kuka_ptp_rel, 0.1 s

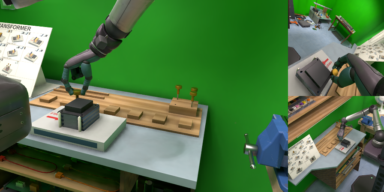R joints 47 73 64 93 -29 57 -91, 487 65 112, -1 3 -100, -30 95 4, 17, tips 13 31 124, 23 63 125, 7 63 125, -10 43 56, -22 42 51. Torso joints 829. Base. Camera -103 -341 361, 89 29 -34, 33 -94 6

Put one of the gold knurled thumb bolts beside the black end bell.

PTP_REL {A1 0.34, A2 -4.30, A3 -2.99, A4 5.26, A5 1.56, A6 -11.46, A7 8.78}
GRIP(2.1)
